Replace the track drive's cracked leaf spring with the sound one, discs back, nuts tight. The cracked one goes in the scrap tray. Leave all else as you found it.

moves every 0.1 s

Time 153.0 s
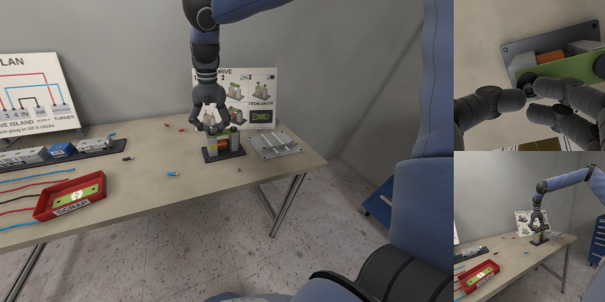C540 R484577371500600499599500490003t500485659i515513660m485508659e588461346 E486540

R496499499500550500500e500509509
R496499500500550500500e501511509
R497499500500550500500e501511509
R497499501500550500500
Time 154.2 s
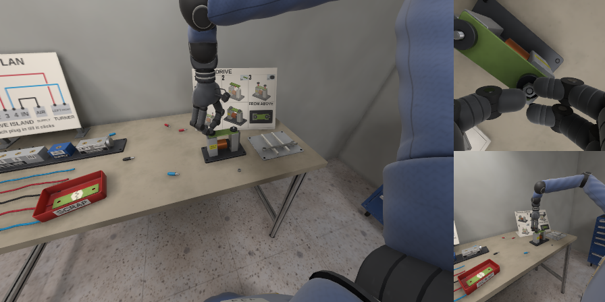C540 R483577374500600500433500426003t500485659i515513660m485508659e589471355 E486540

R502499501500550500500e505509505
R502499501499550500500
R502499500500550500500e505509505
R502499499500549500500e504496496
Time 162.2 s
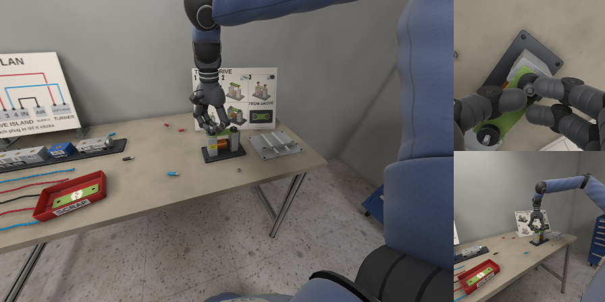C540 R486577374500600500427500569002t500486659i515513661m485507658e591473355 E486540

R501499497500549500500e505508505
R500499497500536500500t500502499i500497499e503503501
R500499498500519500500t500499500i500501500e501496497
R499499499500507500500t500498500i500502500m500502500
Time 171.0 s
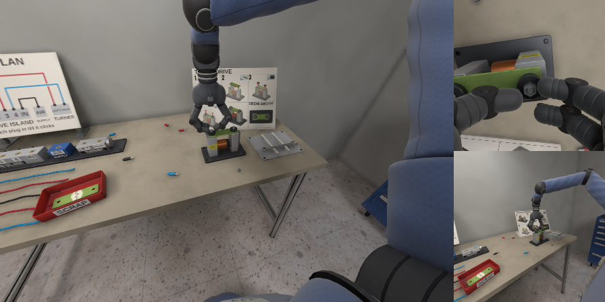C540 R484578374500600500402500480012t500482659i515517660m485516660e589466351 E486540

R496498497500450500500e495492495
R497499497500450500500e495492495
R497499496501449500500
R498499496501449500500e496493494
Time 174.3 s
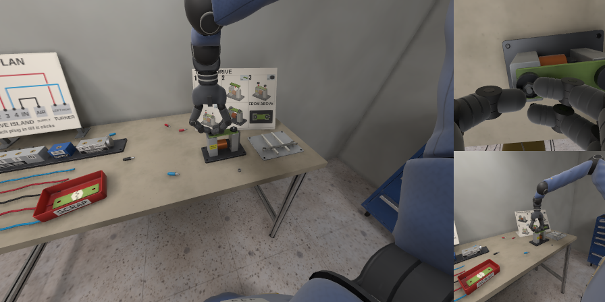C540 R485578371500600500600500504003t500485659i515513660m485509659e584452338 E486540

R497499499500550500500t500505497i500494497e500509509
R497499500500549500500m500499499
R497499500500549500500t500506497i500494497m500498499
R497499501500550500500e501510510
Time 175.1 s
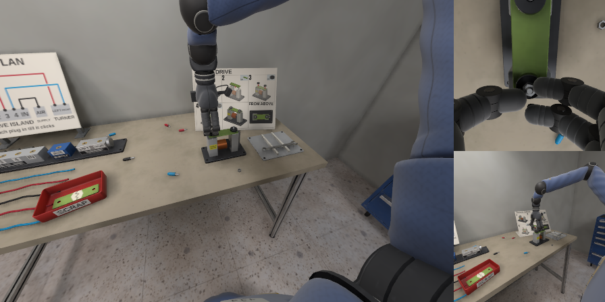C540 R483578372500600500516500401002t500485659i515513661m485506658e586460346 E486540

R500499502500552500500
R500499501500552500500e503511508
R501499501500551500500
R501499501500551500500e504511509
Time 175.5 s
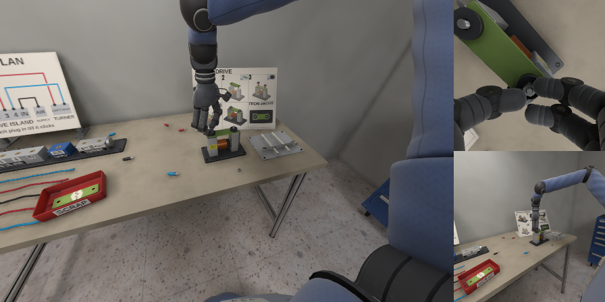C540 R483578374500600500444500417002t500485659i515513661m485506658e587463349 E486540

R501499501500551500500
R502499500500550500500e505510507
R502499500500550500500
R502499499500550500500e505510506
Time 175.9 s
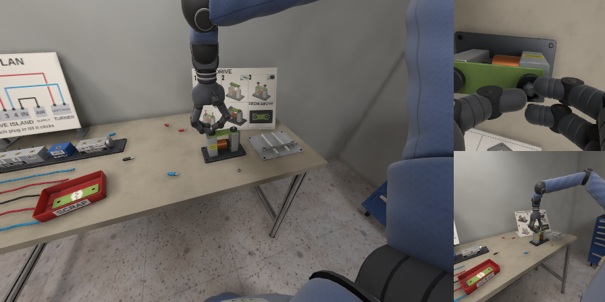C540 R484578374500600500403500476002t500486659i515513661m485506658e589467352 E486540

R502499499500549500500
R502499498500549500500e505509506
R502499498500549500500
R502500497500550500500e505509505
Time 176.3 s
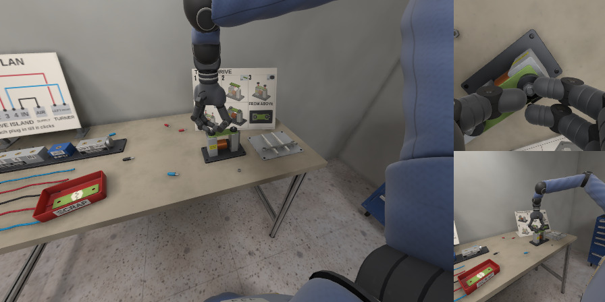C540 R485578374500600500411500546002t500486659i515513661m485506658e590471354 E486540

R501499497500550500500
R501499496500549500500t500505497e505509505
R500499497500536500500t500502498i500497498e503504502
R500499498500519500500t500499500i500501500e501497497
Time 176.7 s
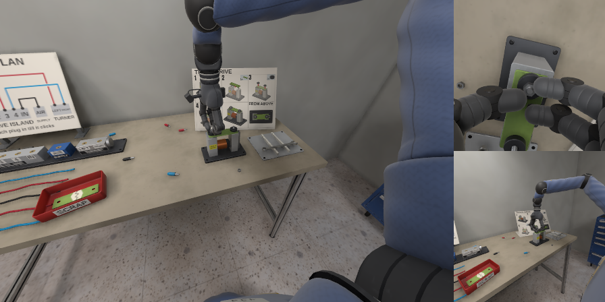C540 R486578373500600500458500591002t500485659i515513661m485506658e592473355 E486540

Rt500498500i500502500m500502500
R499499499500501500500t500497500i500504500m500504500
R499499499t500496500m500508501
Rt500498500m500507502
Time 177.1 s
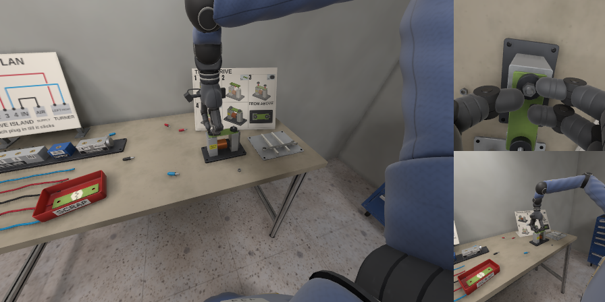C540 R486578374500600500463500593009t500482659i515516661m485510658e592472354 E486540

Rm500506502
R499498499500486500500t500500499i500500499e500497498
R498498500500466500500
R497498501500454500500e497494496
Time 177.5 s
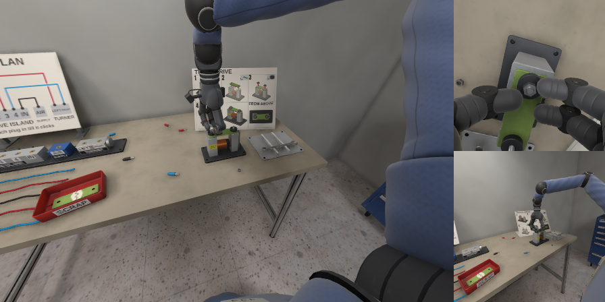C540 R486578374500600500444500583012t500482658i515517660m485516660e591471353 E486540

R497499501500451500500
R497499501501450500500e496493496
R496499500501450500500
R496499499500450500500e495492496
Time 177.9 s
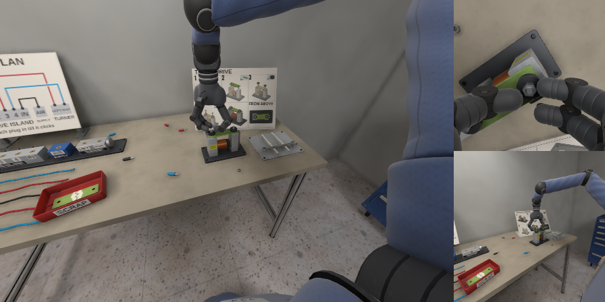C540 R485578374500600500403500524012t500482658i515517660m485516660e589468351 E486540

R496499499500451500500e495493495
R496498498501451500500e496492494
R497499497501451500500e496493495
R497498497500450500500
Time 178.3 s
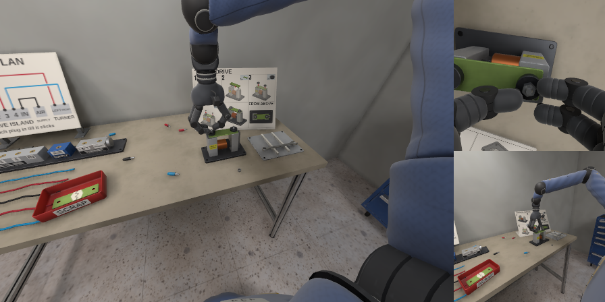C540 R484578374500600500411500454012t500482658i515517660m485516660e587463349 E486540

R497499497500449500500e496493495
R497499496500448500500
R498499495501448500500e496491492
R499498496501449500500e497491492
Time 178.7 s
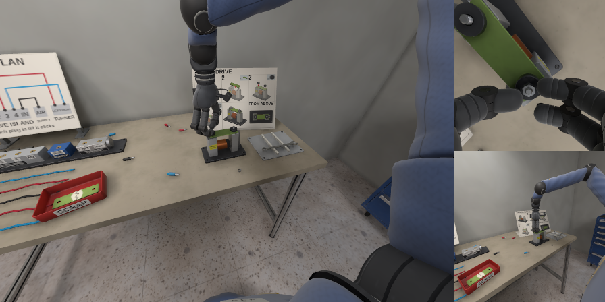C540 R483578373500600499467499406012t500482658i515517660m485516660e585460346 E486540

R499498496501449500500e497491492
R500499496500449500500e498492493
R501499495500448500500e498492492
R501499495500448500500e498492492
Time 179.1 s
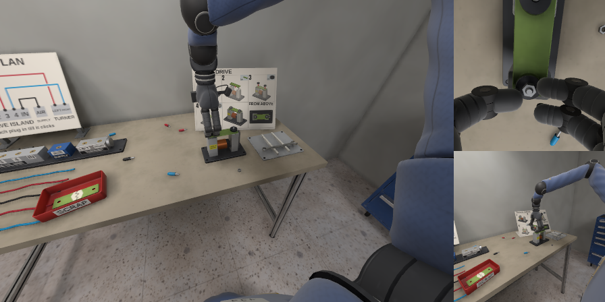C540 R483578372500600499540499408012t500482658i515517660m485516660e584455342 E486540

R501498496501449500500e498492492
R502498497501450500500e499492492
R503499498500451500500
R502499498500451500500e499493492
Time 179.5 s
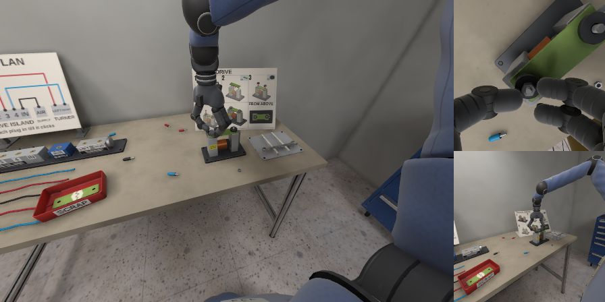C540 R484578371500600500591500459012t500482658i515517660m485516660e583451338 E486540

R502499499500451500500
R502498499501451500500e497491490
R503498500501451500500
R502498499500450500500
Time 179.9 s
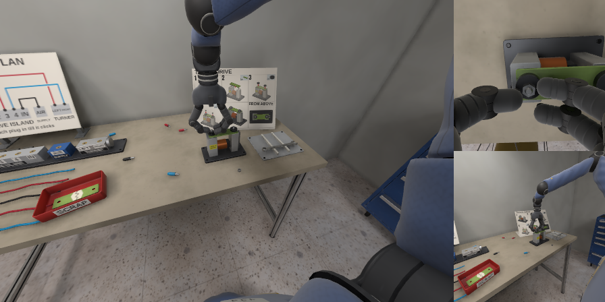C540 R485578371500600500596500529012t500482658i515517660m485516660e582447334 E486540

R502499500500450500500e495492492
R501499501500457500500t500505500i500495500m500495500
R501499500500475500500e500501500
R500499499500490500500t500505500i500495500m500495500e505507506
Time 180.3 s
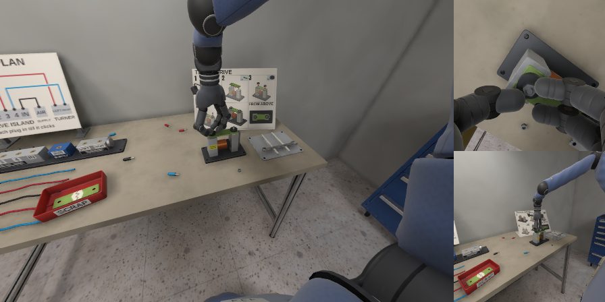C540 R486578372500600499564501577006t500485658i515514660m485513660e581445331 E486540

Rt500499500i500499500m500495500
hold
Rt500501499i500499499m500501500
Rt500504498i500497498m500500499
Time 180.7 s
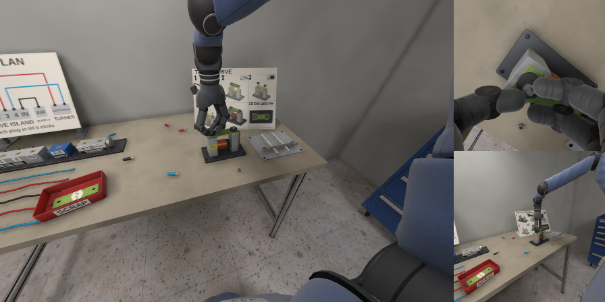C540 R486578372500600499562501578004t500485659i515513660m485510660e581446332 E486540

R499499498500507500500t500505498i500495498m500499499e506511511
R498499498500524500500t500503499i500497499m500499500e512520520
R498499498500540500500i500496498
R497499497500548500500t500503498
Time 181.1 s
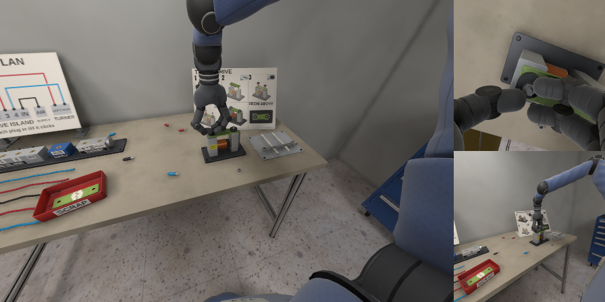C540 R486578371499600499588501548004t500485659i515513661m485509659e585451337 E486540

R496499497500550499500t500504498i500496498m500499499
R496500498500550499500t500505497e501510511
R496499499500549500500i500495498e501509509
R496499499500549500500t500506497i500494497m500499499e502510509
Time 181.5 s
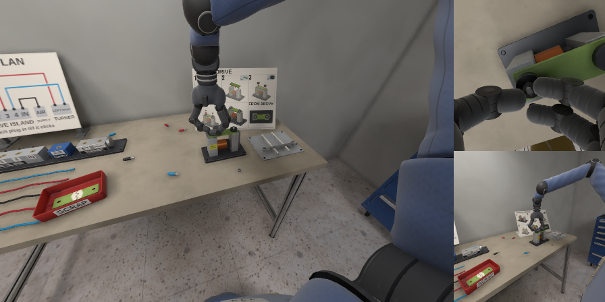C540 R484578371500600500597500477003t500485659i515513661m485508659e585455341 E486540

R497499500500549500500e502511510
R497499500500549500500m500498499
R497499501500550500500e502511510
R498500501500550500500
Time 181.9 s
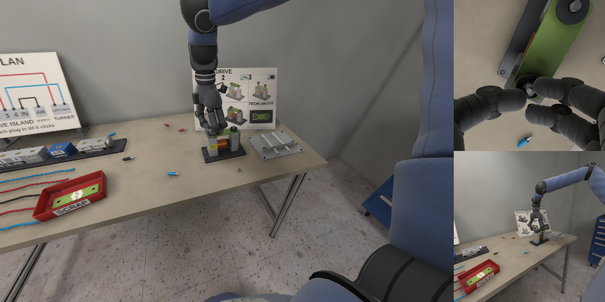C540 R483578372500600500558500419002t500485659i515513661m485506658e586459345 E486540

R498499501500550500500e502510509
R499500502500550500500
R499500502500551500500e502510509
R500499501500549500500e500503503
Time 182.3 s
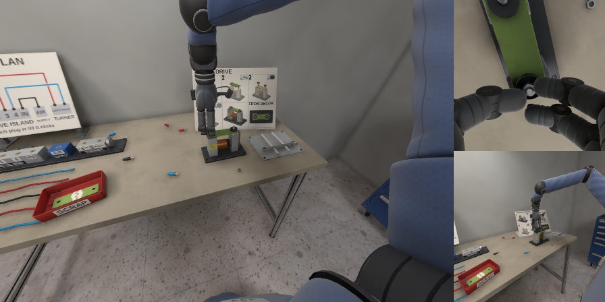C540 R483578373500600500488500401002t500485659i515513661m485506658e586463348 E486540

R500499501500547500500e501502502
R500499501500547500500
R501499501500549500500e504510507
R501499501500550500500
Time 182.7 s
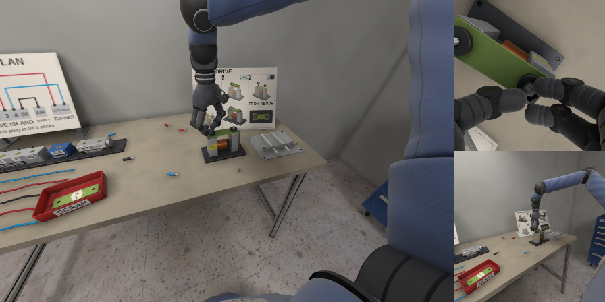C540 R483578374500600500427500432002t500486659i515514661m485506658e587464350 E486540

R501499500500550500500e505510507
R502499500500550500500
R502499499500550500500e506510507
R502499499500549500500
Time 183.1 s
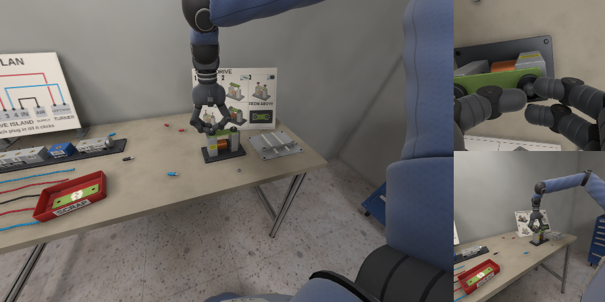C540 R485578374500600500400500498002t500486659i515513661m485506658e589468352 E486540

R502499498500549500500e506510505
R502499498500549500500
R502499497500550500500e506509505
R501499497500550500500
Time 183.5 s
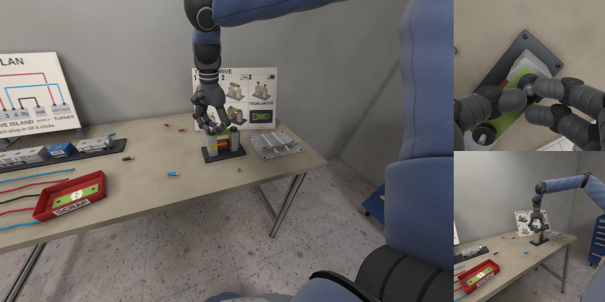C540 R486578374500600500423500564002t500486659i515513661m485506658e591472354 E486540

R501499497500549500500e505508505
R501499497500541500500t500503498i500496498
R500499498500524500500t500501500i500499500e502499498
R499499498500510500500t500499500i500501500m500501500
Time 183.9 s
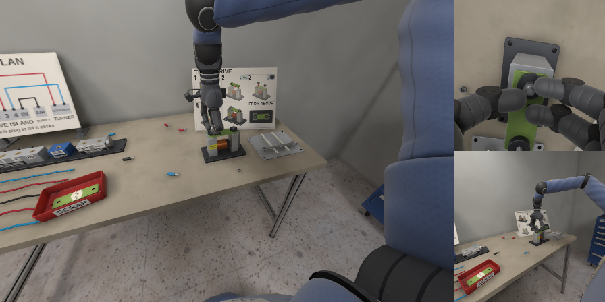C540 R486578373500600500462500593003t500485659i515514661m485506658e592473355 E486540

Rt500497500i500503500m500503500
Rt500496499i500504499m500505500e500499500
Ri500502499m500507501
Rt500499500m500507502
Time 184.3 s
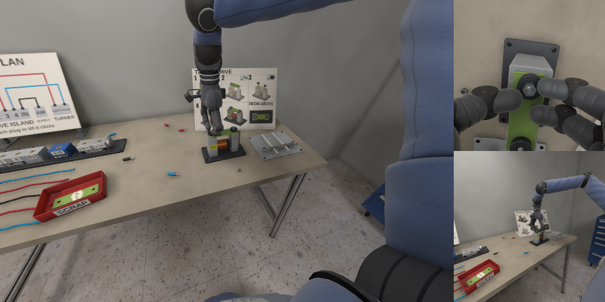C540 R486578373500600500463500593011t500481659i515517660m485512658e592472354 E486540

R500493498500497500500t500498500i500502500m500507502e501495495
R500482498500492500500e501481484
R504475493500481500500t500499500i500501500m500503501e504473476
R511476485500466500500e512478476
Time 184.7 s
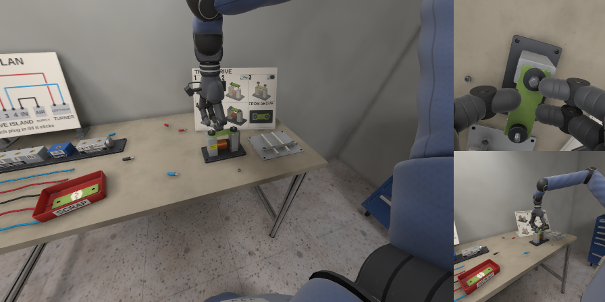C540 R488571372500600500446500584016t500480659i515519660m485518660e592465348 E486540

R516483480500455500500e519486480
R518491480500450500500e520492484
R517496480500449500500e518494486
R515499480500449499500e517496487
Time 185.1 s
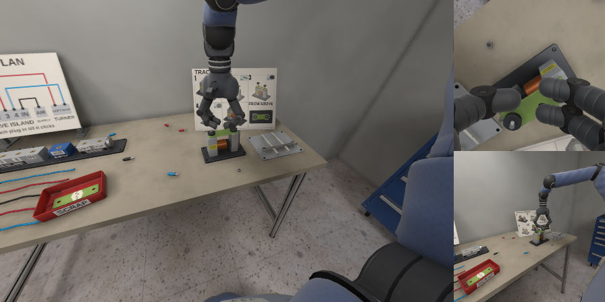C540 R495568364499600500404500527016t500480659i515519660m485518660e600460340 E486540

R514498481500450499500e516496488
R514499482500450499500e516497488
R514499482500450500500e517498488
R514501482500450500500e516499489
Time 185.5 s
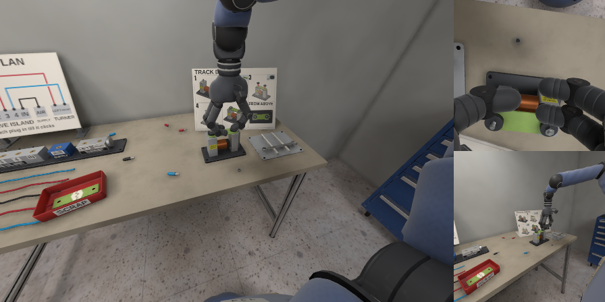C540 R501568356499600500411499455016t500480659i515519660m485518660e606458334 E486540

R514502483500449499500e517506496
R513505483500449499500e517510499
R512511484500450499500e515509499
R510515486500450500500e512507500
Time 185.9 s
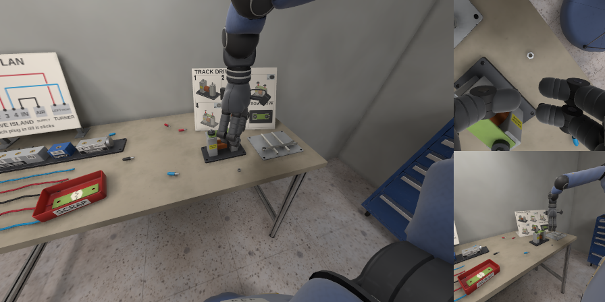C540 R507572350500600500464500407016t500480659i515519660m485518660e612460332 E486540

R508522489500450499500e508509505
R505530493500450499500e502512511
R502537496500458500500e498516516
R500543498500476500500e496519522
